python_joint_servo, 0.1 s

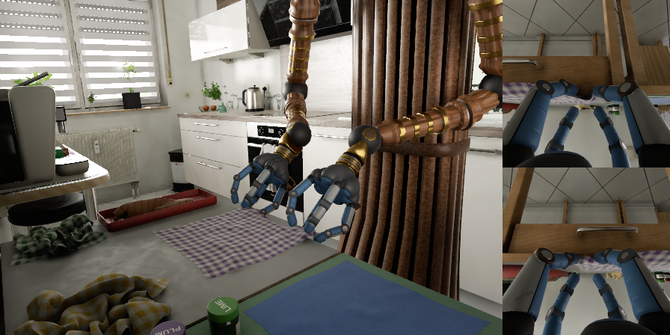R joints -58 -36 11 113 -42 -50 26, 461 -150 776, 77 -1 -64, 46 70 54, 46, tips 0 -32 179, 33 0 179, 0 33 179, -33 0 179. L joints -12 -32 -15 111 -41 -38 0, 462 95 777, 76 0 -65, -46 71 -54, 48, tips 0 32 179, 35 0 178, 0 -35 178, -35 0 178. Torso joints 493. Base. Camera 1007 630 1100, -58 -79 -22, -80 60 -5
right.servo_j([-1.019, -0.627, 0.199, 1.974, -0.726, -0.877, 0.456])
right.gripper.move(0.046)
right.move_thumb(0.000, -0.032, 0.179)
right.move_index(0.033, 0.000, 0.179)
right.move_middle(0.000, 0.033, 0.179)
right.move_ring(-0.033, 0.000, 0.179)
left.servo_j([-0.210, -0.554, -0.259, 1.942, -0.718, -0.663, -0.007])
left.gripper.move(0.048)
left.move_thumb(0.000, 0.032, 0.179)
left.move_index(0.035, 0.000, 0.178)
left.move_middle(0.000, -0.035, 0.178)
left.move_ring(-0.035, 0.000, 0.178)
torso.move(0.493)
base.move(0.000, 0.000, 0.000)

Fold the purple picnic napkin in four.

right.servo_j([-1.016, -0.631, 0.193, 1.978, -0.731, -0.879, 0.459])
right.gripper.move(0.022)
right.move_thumb(0.000, -0.020, 0.174)
right.move_index(0.017, 0.000, 0.172)
right.move_middle(0.000, 0.017, 0.172)
right.move_ring(-0.017, 0.000, 0.172)
left.servo_j([-0.210, -0.558, -0.260, 1.944, -0.720, -0.664, -0.006])
left.gripper.move(0.040)
left.move_thumb(0.000, 0.028, 0.179)
left.move_index(0.029, 0.000, 0.178)
left.move_middle(0.000, -0.032, 0.178)
left.move_ring(-0.029, 0.000, 0.178)
